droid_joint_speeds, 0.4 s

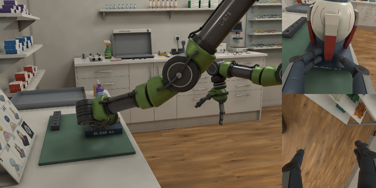R joints 0 7 88 0 -110 0, 538 -222 10, 42 0 -91, 91 0 42, 126, tips 0 -75 146, 12 74 147, -12 74 147. L joints 29 30 42 64 -94 -2, 682 318 62, 75 -44 -49, -51 -86 -1, 34, tips 0 26 146, 12 -25 147, -12 -25 146. Torso joints 739. Base. Camera -237 973 448, 71 -67 -23, -69 -72 -2

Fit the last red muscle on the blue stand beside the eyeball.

[0.00, 0.00, 0.00, 0.00, 0.00, 0.00, 0.00, 0.000, 0.000, 0.000, 0.000, 0.000, 0.000, 0.000, 0.000, 0.000, 0.05, -0.11, 0.24, 0.00, -0.10, 0.10, 0.71, 0.000, 0.000, 0.000, 0.000, 0.000, 0.000, 0.000, -0.004, 0.001, 0.000, 0.000, 0.000, 0.000]
